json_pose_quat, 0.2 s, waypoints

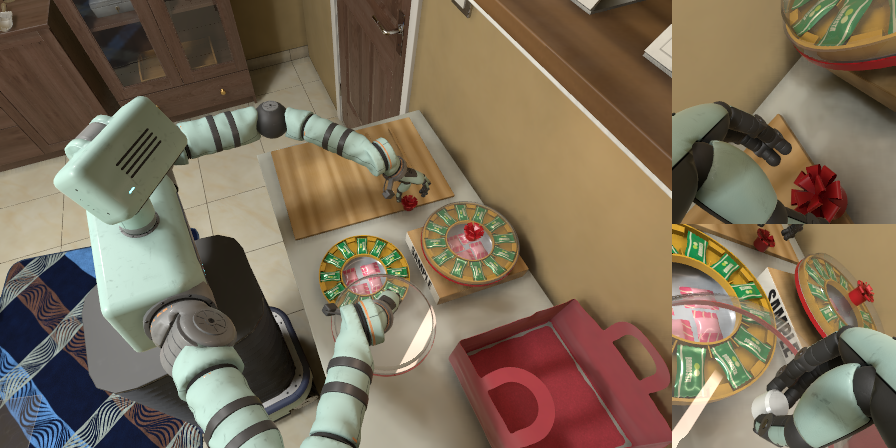R 417 -280 115, -1 -1 -100, 90 43 -1, 15, tips 12 26 104, 18 54 105, 3 53 105. L 662 0 65, 0 0 -100, -99 17 0, 56, tips 13 -5 105, 17 -73 105, 3 -73 105. Base. Camera 229 -534 955, 20 51 -84, 90 -43 -5
{"right": {"position": [0.417, -0.280, 0.115], "rotation": [0.002, -0.535, -0.845, 0.005], "gripper": 0.015, "thumb": [0.012, 0.026, 0.104], "index": [0.018, 0.054, 0.105], "middle": [0.003, 0.053, 0.105]}, "left": {"position": [0.662, 0.000, 0.065], "rotation": [0.000, 0.644, -0.765, 0.000], "gripper": 0.056, "thumb": [0.013, -0.005, 0.105], "index": [0.017, -0.073, 0.105], "middle": [0.003, -0.073, 0.105]}, "base": [0.000, 0.000, 0.000]}

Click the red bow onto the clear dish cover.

{"right": {"position": [0.427, -0.219, 0.115], "rotation": [0.003, -0.536, -0.844, 0.002], "gripper": 0.000, "thumb": [0.014, 0.039, 0.100], "index": [0.017, 0.043, 0.102], "middle": [0.003, 0.049, 0.103]}}
